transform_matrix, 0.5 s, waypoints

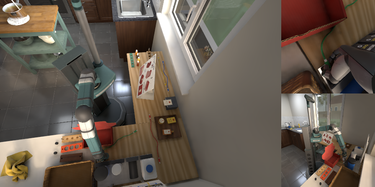R 477 -400 797, -11 -66 -74, 43 64 -64, 2, tips 19 34 106, 19 57 107, 7 45 62. Base. Camera 661 -209 2037, -23 38 -89, 78 62 6
matrix: -0.897 0.427 -0.113 0.477 0.389 0.642 -0.660 -0.400 -0.209 -0.636 -0.743 0.797; gripper: 0.002; thumb: 0.019 0.034 0.106; index: 0.019 0.057 0.107; middle: 0.007 0.045 0.062
base: 0.000 0.000 0.000

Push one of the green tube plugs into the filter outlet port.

matrix: -0.897 0.428 -0.111 0.473 0.389 0.644 -0.659 -0.396 -0.211 -0.634 -0.744 0.798; gripper: 0.009; thumb: 0.020 0.028 0.107; index: 0.020 0.062 0.107; middle: 0.007 0.045 0.063
base: 0.000 0.000 -0.001
